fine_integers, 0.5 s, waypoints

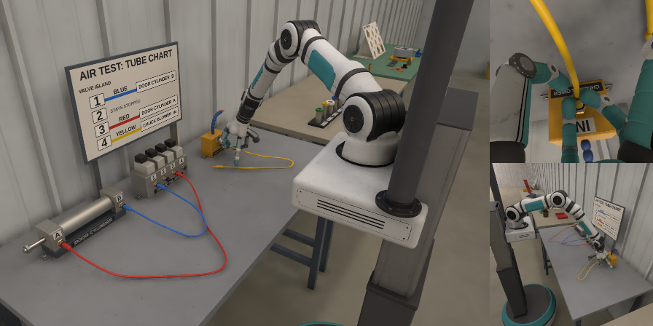R 680 -318 46, 36 7 -93, 82 45 35, 17, tips 0 -17 133, 112 -36 130, 11 13 133, -11 10 132, -111 -36 131. Base. Camera -104 882 771, 44 -75 -49, -85 -52 3
68037,-31842,4564,14687,24331,3560,1670,0,-1724,13274,11193,-3633,13006,1116,1258,13321,-1104,1012,13169,-11067,-3603,13121,0,0,0

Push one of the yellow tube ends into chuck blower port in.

67189,-31783,6450,14688,24331,3561,3054,0,-2129,13278,11292,-3654,12968,1111,1937,13184,-1214,2153,13331,-11330,-3686,12905,16,2,2
